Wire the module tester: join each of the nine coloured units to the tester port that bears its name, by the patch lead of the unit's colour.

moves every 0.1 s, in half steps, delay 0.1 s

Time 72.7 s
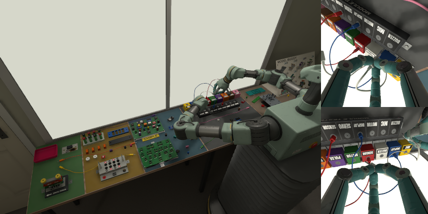C542 R603728543468592522407465513003t500492644i510504645m490503645e691681520 L575744525523571566477570433005t500508644i512497645m489497645e527699425

R644518468497482454500 L520462475
R644520468496482453500 L525468471
R644520468496484453500 L530474469
R644520468496484453500 L536482468t500499500
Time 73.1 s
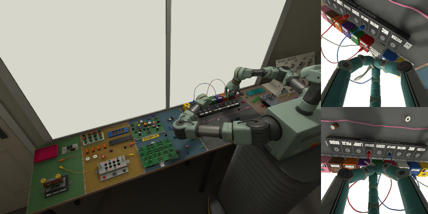C542 R627731537490598520401489504003t500493644i510503645m490502645e702675522 L577738521523571566477570433005t500508643i512497645m489497645e526696423

R644520468496484456500 L538488469i488501495m512501495
R644522468496484456500i491497495 L538492469
R645522466496484456500 L539494467
R645522466496484453500 L539494467
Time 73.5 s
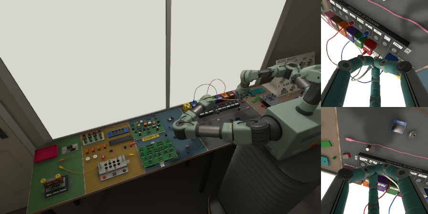C542 R650735532513598518401514495003t500493644i510503645m490502645e711669523 L583737516523571566477570433005t500508644i512496645m489497646e525696423

R642520467497482454500 L539496467m512502494
R639522467497482454500e540490496 L539496467
R634530469497482454500e533504496 L539496467i488502494
R621544470497484454500t500499500i494499497m506500497 L539494467
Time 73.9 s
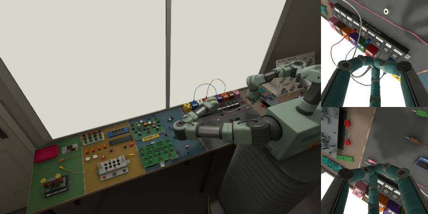C542 R673739527535592519409538485003t500493644i510503645m490502645e720666522 L589736511523571566477570433005t500508644i512496645m489497646e526698423

R588570478497486458500t500497501i498501499m503502499 L538496469
R550592486497486463500 L536496471m513501494
R520602494498488468500t500499500i496500498m504500498 L530496474
R505600496498490473500t500504499i492497496m508497496 L526496476i488501494
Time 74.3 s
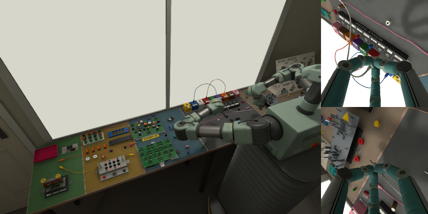C542 R688750524553582521421557476005t500490645i510504645m491504646e720670522 L595736506523571566477570433005t500508644i512496645m489496646e527699423

R499584497500494481500t500505498i490496495m509496495e454576495 L522496478t500501500m512501494
R499566497500496488500e474566493 L520496482
R502550497 L518496485
R502538497t500499500i494499497m506500497 L516494489
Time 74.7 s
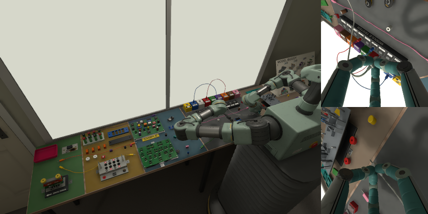C542 R688764524561576523429566473003t500493644i510503645m490503645e712682522 L598736503523571566477570433005t500508644i512496645m489496645e527700424

R503524499t500496501i497501499m503502499
R501512498t500491502i504504500m496505500 L505496496
Rt500488503i508507502m492508502
Rt500490502i509508502m491509502
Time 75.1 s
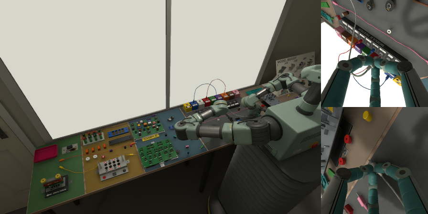C542 R688768524562575523430566473008t500487645i511503644m489502644e711687521 L600735502524571566477570433005t500509644i512496645m489496645e528701425

Ri508507502m492509502
Ri503503501m496504501
Ri502502501
Ri501502501 Li487501494
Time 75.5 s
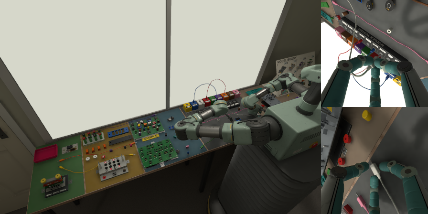C542 R688768524561575523430566473025t500479647i518510646m482510646e711687521 L600735502524571566477570433005t500509644i512496645m489496645e528701425

Lt500500501
hold
Rm499502501
R501498498i502502501
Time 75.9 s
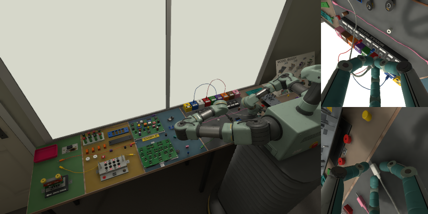C542 R688768524561575523430566473026t500479647i518510646m482510646e711687521 L600735502524571566477570433005t500508644i512496645m489496645e528701425

R496488495500500504500 Lm513502494
R488476493497500510500
R478458489495500516500m499502501 Lt500501500
R472446488492500521500i499500500m500499500
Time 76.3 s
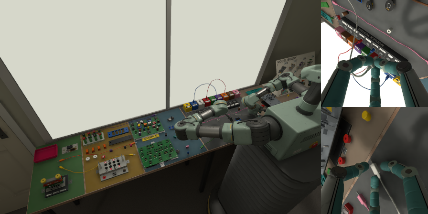C542 R687766523559577522428563473028t500479647i519511647m481512647e712686521 L600735502524571566477570433005t500508644i512496645m489496645e528701425

R472446488492500521500 Lm513501494
R477456488494500517500
R486472492
Ri500499500
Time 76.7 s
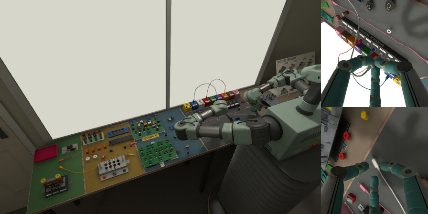C542 R682759521551584519421554470027t500479647i518511647m481511647e715680522 L600735502524571566477570433006t500509644i512496645m489496645e528701425

R499494497499500502500
hold
hold
Lt500497498i490503495m510504495
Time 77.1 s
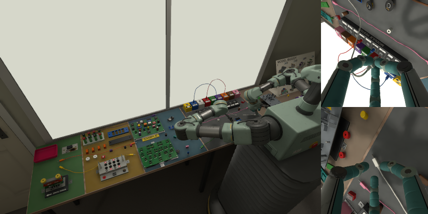C542 R682758521549585519421553470027t500479647i519510647m481511647e716679522 L600735502524571566477570433006t500509644i512496645m489496645e528701425

hold
R501498498
R501500498 Lm511502495
Lt500499500
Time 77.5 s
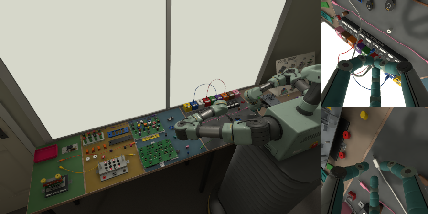C542 R682758521549585519421553470027t500479647i519510647m481511647e716679522 L600735502524571566477570433005t500508643i512496645m489497645e528701425

Li489502495
hold
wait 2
R498498499500506500500
R496498502500512500500 Lm512502494
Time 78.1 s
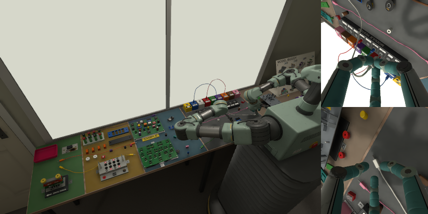C542 R682758521549585519421553470027t500479647i519510647m481511647e716680522 L600735502524571566477570433005t500508644i512496645m489497645e528701425

R491496506500522500500
R489496510500530500500
R487496513500540500500 Lm512501495
R486498515500546500500e481502500
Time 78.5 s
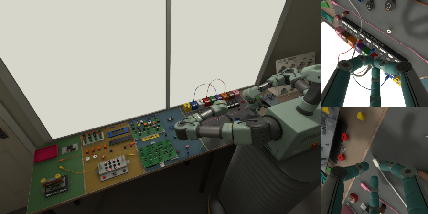C542 R680758522551585514418553478027t500479647i519510647m481511647e714679522 L600735502523571566477570433005t500508644i512496645m489497645e528701425

R486498515500546500500
R487498513500542500500 Li488501495
R491498511500532500500 Lm512502494
R493496508502524501500
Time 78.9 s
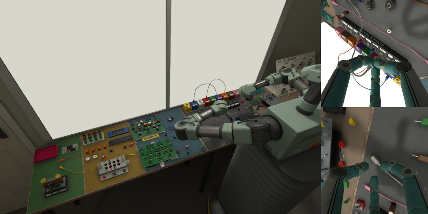C542 R678758524553585501415553499027t500479647i519510647m481511647e711678522 L600735502524571566477570433005t500508644i512496645m489496646e528701425

R498496503502514501500
hold
R501498498
Lm513501494
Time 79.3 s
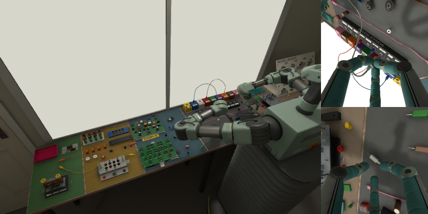C542 R677758525553585495416553508027t500479647i519510647m481511647e710678522 L600735502524571566477570433005t500508643i512496645m489496645e528701425

hold
Lt500501500i487502494
hold
R505500499498500499500
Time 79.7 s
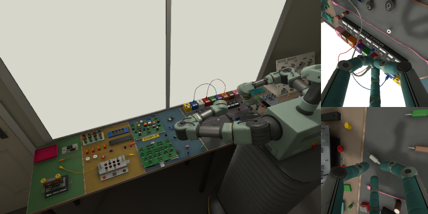C542 R677758525553585495416553508027t500479647i519510647m481511647e710678522 L600735502524571566477570433005t500508643i512496645m489496645e528701425

R510504499499500495500 Lt500498499i490503495m510504495
R518512497498500487500
R525520497498500480500
R531526495499500478500 Lm511502495
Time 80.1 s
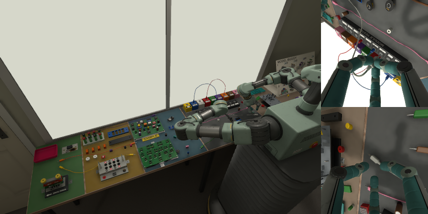C542 R678759525555583495417555508027t500479647i519510647m481511647e709678522 L600735502524571566477570433005t500508643i512496645m489497645e528701425

R530528497498502480500
R524528496
R516530496498500492500
R511528497
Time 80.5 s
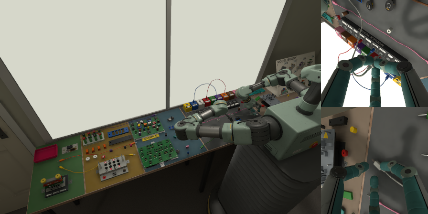C542 R683764525564577493424564508027t500479647i519510647m481511647e705682522 L599735502524571566477570433005t500508643i512496645m489497645e528701425

R508528498
R505522499
hold
hold
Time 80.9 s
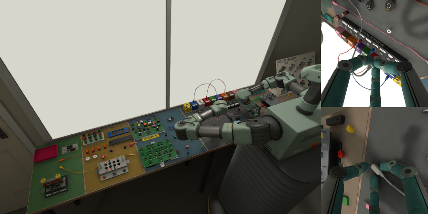C542 R684768525565576493425566507026t500479647i519509647m481509646e705685521 L600735502524571566477570433005t500508643i512496645m489497645e528701425

Ri499503500m500503501
hold
Rt500509500i495500501m508499501
R504504498t500510500i491498501m509498501
Rt500504498i494500498m505500498 Li489502496
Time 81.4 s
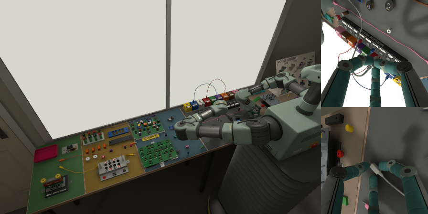C542 R684769525565576493425565507023t500480647i518507646m483507646e705686521 L599735502524571566477570433005t500508643i512496645m489497645e528701425

Rt500509496i487495494m512495494
Rt500513493i482493490m517493490
Ri482492490m518492490 Li489501495m511501495
hold
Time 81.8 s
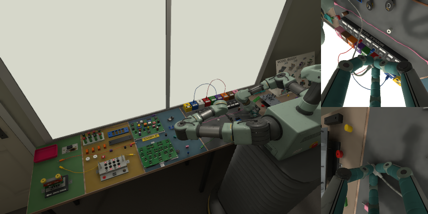C542 R684769525565576493425566507006t500491644i512504645m489504645e705686521 L600735502524571566477570433005t500508643i512497646m489497645e528701425

R502498497i482493490
Rt500507496
Rm517495490 Lt500499500
hold
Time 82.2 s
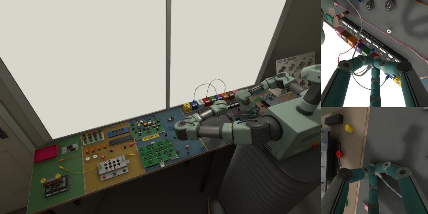C542 R684769525565575493425566507004t500493644i511503645m489503645e705686521 L600735502524571566477570433004t500507643i512496646m489497645e528701425

Lm512501495
Li488501495
hold
R501494498501500503500t500506497i481494489m518495490 Lm512502494
